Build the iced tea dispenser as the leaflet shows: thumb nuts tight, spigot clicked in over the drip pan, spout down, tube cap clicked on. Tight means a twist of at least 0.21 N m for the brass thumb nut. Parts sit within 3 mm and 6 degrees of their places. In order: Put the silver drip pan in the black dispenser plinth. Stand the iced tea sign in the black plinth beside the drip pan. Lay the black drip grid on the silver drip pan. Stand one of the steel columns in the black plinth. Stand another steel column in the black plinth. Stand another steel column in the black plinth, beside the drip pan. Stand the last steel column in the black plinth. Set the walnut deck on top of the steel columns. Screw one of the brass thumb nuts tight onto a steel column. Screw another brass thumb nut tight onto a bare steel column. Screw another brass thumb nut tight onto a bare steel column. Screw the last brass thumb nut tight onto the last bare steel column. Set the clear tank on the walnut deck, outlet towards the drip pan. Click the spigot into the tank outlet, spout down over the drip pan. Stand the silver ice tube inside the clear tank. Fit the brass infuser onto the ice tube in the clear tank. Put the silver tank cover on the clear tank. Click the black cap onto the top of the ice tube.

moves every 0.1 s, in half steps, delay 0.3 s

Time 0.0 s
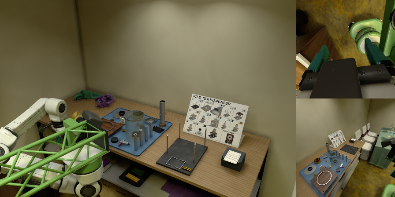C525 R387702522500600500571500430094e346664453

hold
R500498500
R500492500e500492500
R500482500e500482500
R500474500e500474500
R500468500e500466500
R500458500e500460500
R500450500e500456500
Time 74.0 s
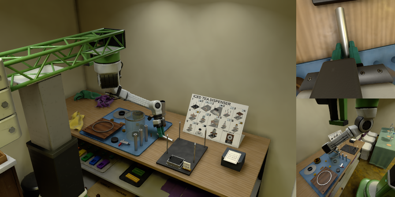C525 R520771648519592465447479418021e437679656

R500444500502504502500e493464521
R504424498510516513500e526434537
R509410495521530527500e571402549
R517412490530538534500
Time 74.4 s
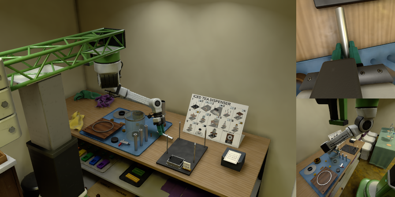C525 R520765648519592465447479418021e436676657

R522422489534540534500
R528428489538542533500
R531430492543544531500
R537428490545544528500
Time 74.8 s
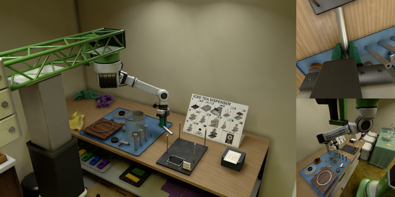C525 R523748647495598479434481427021e448659666

R542424489547544524500e632418462
R548420488550544520500e627420449
R552418486550544516500e616426440
R552420486551544512500
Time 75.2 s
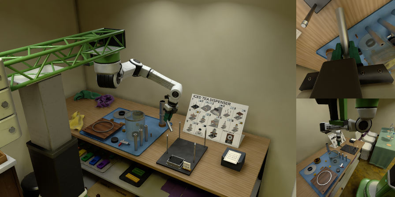C525 R529733645473595514418485445021e473642665

R552424486553544509500
R550432488554544503500
R548436488553542498500
R542444489545536497500
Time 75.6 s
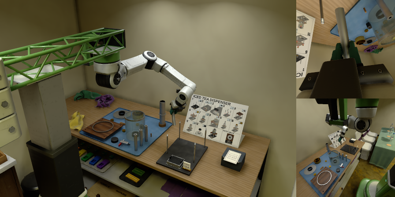C525 R540717643475580555405492469021e497626654

R538452488535530496500e543472447
R529468489523520497500e529480461
R521480491514512498500
R511490495508506499500
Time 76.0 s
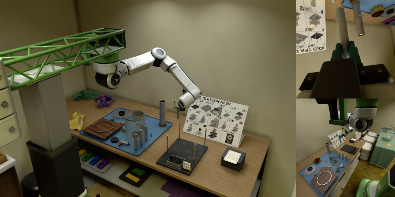C525 R549704641495555583400498495021e512618641

R506494497
hold
R502498498500500498500
hold
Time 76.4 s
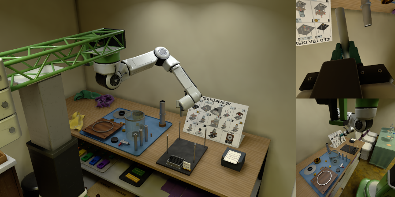C525 R553701639503547588400500503021e516615635

hold
hold
R492524501
R486546502500500502500
R485552504
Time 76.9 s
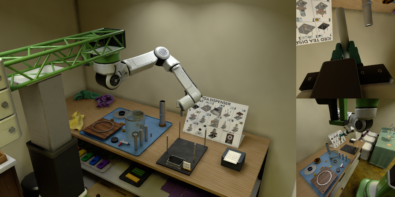C525 R554701639503547588400501504021e516615634

R490540503
R494526499
R498514498
R500510500
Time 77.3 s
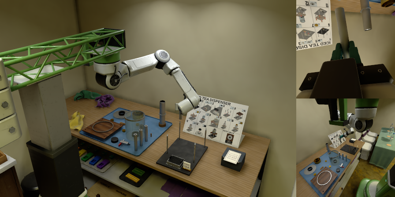C525 R552709640503547588400500503021e517622635

R500514500
R500522500e507516493
R500526500e507518493
R500516500e505510495
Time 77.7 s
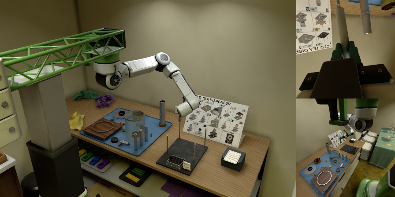C525 R551712639503547588400500504021e517624634

hold
R500516500
hold
hold
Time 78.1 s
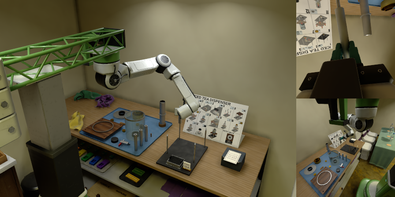C525 R551715639503546589400500503021e518627633

R500510502
R500506502
hold
R498506502
hold
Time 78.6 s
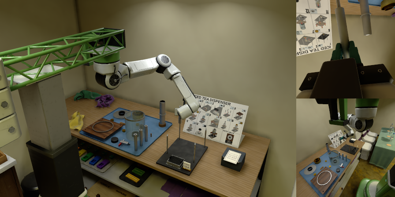C525 R551715639503546589400500503021e518627633

R496506500
R496506498
R498506496
hold
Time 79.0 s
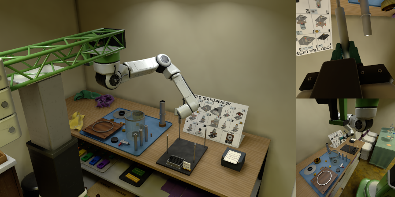C525 R551715640503546589400500503021e518626633

R500506496
R502506498
hold
R500510500
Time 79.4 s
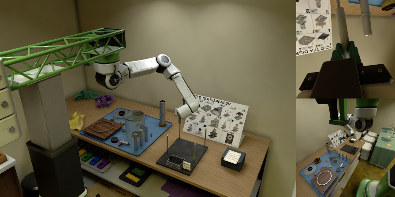C525 R551715639503546589400500503021e518626633

R498514500
hold
hold
hold
R498510502
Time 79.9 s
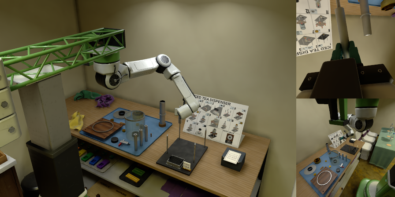C525 R551715639503546589400500503021e518627633

R496506502
R496506500
hold
R498506496
R501506494
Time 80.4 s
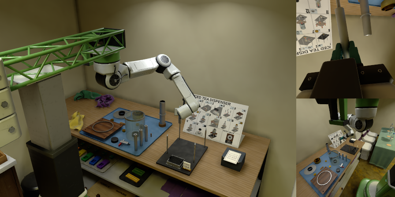C525 R551715640503546589400501504021e518626634

R502506496
R504506498
R502506500
R502506502
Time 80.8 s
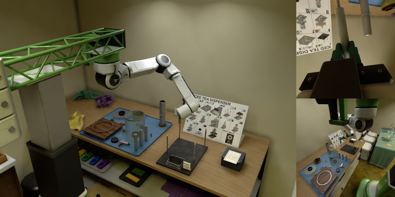C525 R551715639503545589400500503021e518627633

R500506502
R498506502
R498510500
R498514498
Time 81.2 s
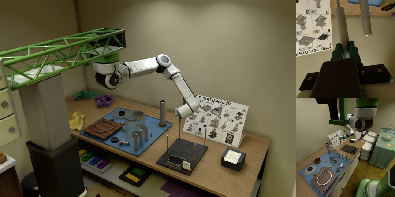C525 R551715640503546589400499503021e518626633

hold
hold
hold
R498510498
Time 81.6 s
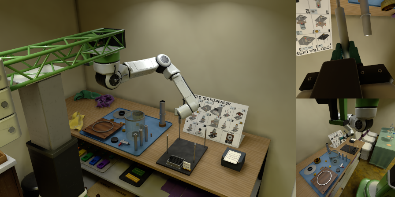C525 R551715639503546589400500503021e518627633

R498506496
hold
R502506496
R504506498
R504506500
R502506502
R500506504
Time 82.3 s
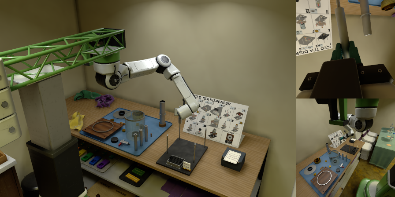C525 R551715639503545589400500503021e518627633

R498506502
R496506502
R496506500
R496506498
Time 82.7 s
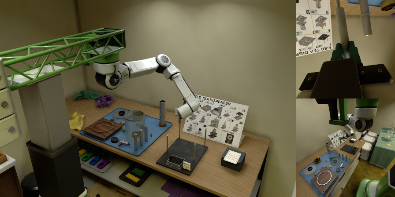C525 R551715640503546589400499503021e518627634

R498510498
R500514498
hold
hold
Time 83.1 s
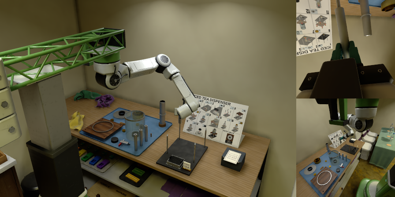C525 R551715640503546589400501504021e518627634

hold
R500494500
R500476500e495474505
R502458500e496460503
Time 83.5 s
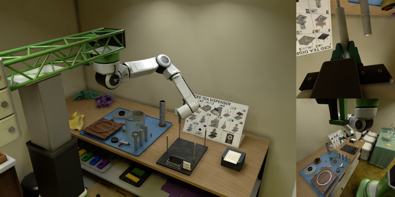C525 R551715639503545589400500503021e518627633

R504456498
R508460499
R508464499
R508468499
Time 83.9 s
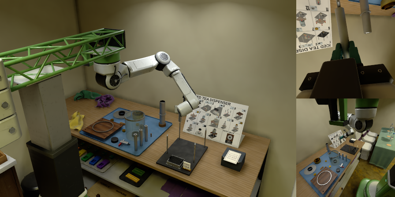C525 R551709639503547588400500504021e517623634

R506474501
R504484500
R502490500
hold
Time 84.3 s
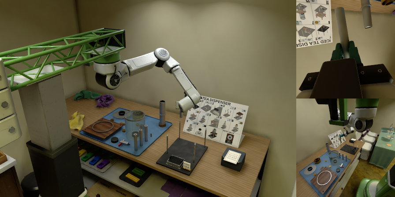C525 R553703639503547588400500504021e516617635

R500496500
hold
hold
hold
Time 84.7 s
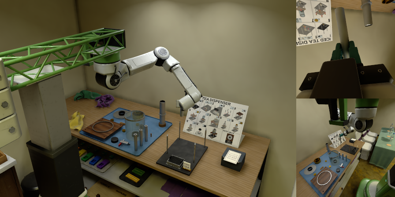C525 R554701639503547588400500504021e516615635

R492524499
R486546498502500500500
R486552500e511538491
R492540499502500500500
R496524500
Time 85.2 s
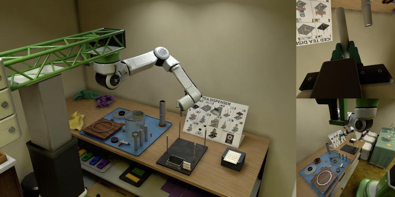C525 R553702639503547588400500503021e516616635

R498514500
R500510500
R500514500
R500522498
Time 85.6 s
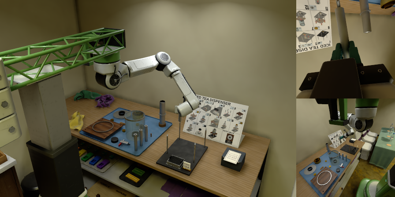C525 R551711639503546589400500503021e518623633

R498526498
R500518500
hold
hold
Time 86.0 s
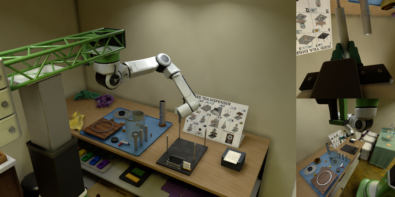C525 R551714639503546589400500503021e518626633

hold
R498518500
R498540500
R500566500
